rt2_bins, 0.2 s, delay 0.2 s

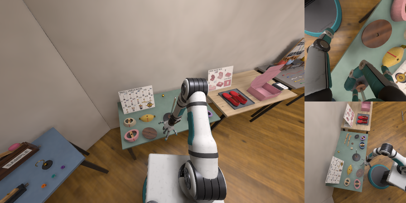R 471 85 151, -1 26 -96, 100 5 1, 158, tips 0 -90 147, -20 7 93, 53 73 147, -69 95 129, -112 -36 129. Base. Camera 21 191 1103, 65 3 -76, 5 -100 0

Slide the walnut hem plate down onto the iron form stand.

0 131 161 112 125 132 92 0 128 128 128 128 128 128 128 128 128 128 128 128 128 128 128 128 128 128
